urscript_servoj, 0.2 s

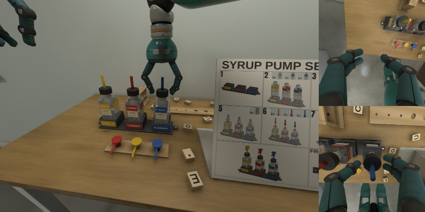R joints 97 16 -68 55 82 -92 143, 543 44 165, 1 -2 -100, 9 -100 2, 51, tips 0 -35 145, 12 34 146, -12 33 146. L joints 77 85 -45 101 -80 104 -48, 441 368 309, 0 0 -100, 8 -100 0, 40, tips 0 29 145, 12 -28 147, -12 -28 146. Torso joints 470. Base. Head 7 29. Camera 198 11 288, 87 11 -48, 12 -99 0
servoj([1.6904, 0.2807, -1.1923, 0.9665, 1.4326, -1.6017, 2.4949]) # right
rq_move(152) # right
set_thumb([0.000, -0.035, 0.145]) # right
set_index([0.012, 0.034, 0.146]) # right
set_middle([-0.012, 0.033, 0.146]) # right
servoj([1.3526, 1.4823, -0.7864, 1.7663, -1.3948, 1.8193, -0.8426]) # left
rq_move(174) # left
set_thumb([0.000, 0.029, 0.145]) # left
set_index([0.012, -0.028, 0.147]) # left
set_middle([-0.012, -0.028, 0.146]) # left
set_torso([0.470])
set_base([0.000, 0.000, 0.0000])
set_head([0.1206, 0.4976])

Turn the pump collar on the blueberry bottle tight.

servoj([1.6824, 0.2961, -1.1919, 1.0053, 1.4213, -1.5896, 2.0713]) # right
rq_move(150) # right
set_middle([-0.012, 0.034, 0.146]) # right
rq_move(173) # left
set_middle([-0.012, -0.029, 0.146]) # left
